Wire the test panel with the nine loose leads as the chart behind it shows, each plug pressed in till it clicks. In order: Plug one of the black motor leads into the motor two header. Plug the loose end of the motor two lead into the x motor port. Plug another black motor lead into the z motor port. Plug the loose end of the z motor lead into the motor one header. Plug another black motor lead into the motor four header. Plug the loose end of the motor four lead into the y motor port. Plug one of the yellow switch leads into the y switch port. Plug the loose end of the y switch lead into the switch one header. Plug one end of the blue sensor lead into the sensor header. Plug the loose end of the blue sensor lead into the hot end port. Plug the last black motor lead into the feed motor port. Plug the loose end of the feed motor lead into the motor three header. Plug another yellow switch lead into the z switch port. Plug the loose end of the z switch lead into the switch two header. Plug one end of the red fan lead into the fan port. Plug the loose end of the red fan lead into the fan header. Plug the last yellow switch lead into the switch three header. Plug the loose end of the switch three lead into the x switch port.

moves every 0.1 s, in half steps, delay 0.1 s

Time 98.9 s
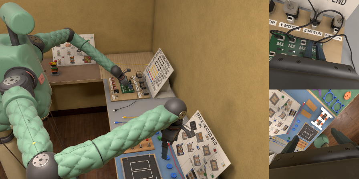C534 R539706440500600500451500413110e429665379 L496801700559580511518500402013e362702745

L493528500
L495534499
hold
L496532500
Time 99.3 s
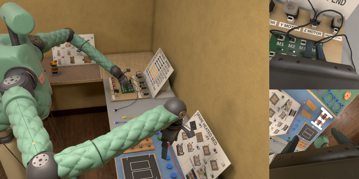C534 R539706440500600500451500413110e429665379 L496802700560579511518500402014e361702745

L498520501e525502495
L500510500
L501508502
hold
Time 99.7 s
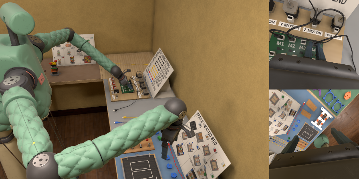C534 R539706441500600500451500413110e429665379 L496802700558581510518500402013e362701745

hold
hold
L498500501
L498492501
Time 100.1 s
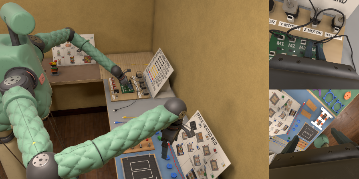C534 R539706440500600500451500413110e429665379 L496802700558581510518500402013e362701745

L500484500
L497476499
L485478497
L475484496
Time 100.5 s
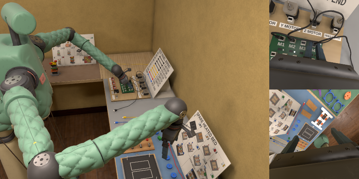C534 R539706441500600500451500413110e428665379 L496800700557582510518500402013e362700745

L478492499
hold
hold
hold
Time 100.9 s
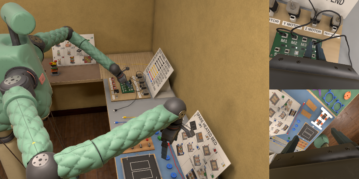C534 R539706441500600500451500413110e428665379 L493797700557581510518500402013e359698746

hold
hold
hold
L496498500
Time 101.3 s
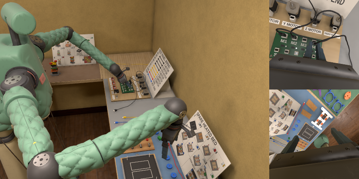C534 R539706441500600500451500413110e428665379 L493798700557581510518500402013e359698746

hold
hold
hold
L510506501499500514500
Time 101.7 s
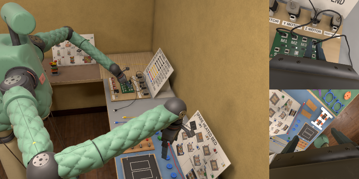C534 R539706441500600500451500413110e428665379 L493798700557581510518500402013e359698746

L520512502496500525500
L516514500496500521500
L504514500
L496512500
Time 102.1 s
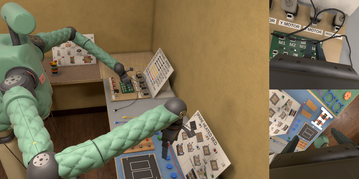C534 R539706441500600500451500413110e429665379 L496801700546588509518500402013e365699745

L496508500
L497506502
L498508501
hold
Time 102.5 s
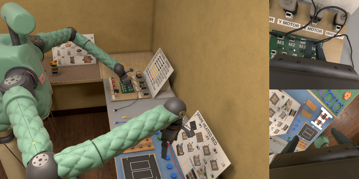C534 R539706441500600500451500413110e428665379 L496802700547588509518500402013e366700744

hold
L497502502e514500496
L498496504
hold
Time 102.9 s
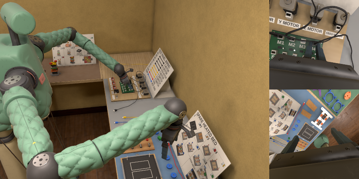C534 R539706441500600500451500413110e429665379 L496802700547588508518500402013e366699744

hold
L498500504
L498504504
L497508506
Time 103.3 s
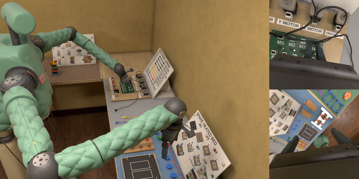C534 R539706441500600500451500413110e428665379 L496802700546588508518500402013e366699745

L497510506
L497514502
L496516498
L496516500
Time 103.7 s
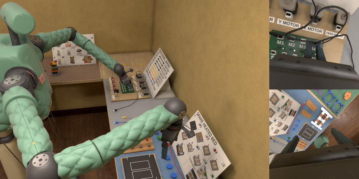C534 R539706440500600500451500413110e429665379 L496802700547588509518500402013e366699744

L496518505
hold
L495514503
L497506502
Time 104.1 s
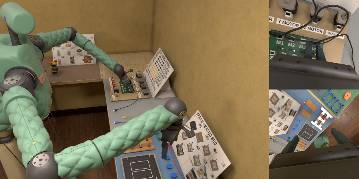C534 R539706440500600500451500413110e429665379 L496803700547588508518500402013e366700744

L497500502
hold
hold
hold
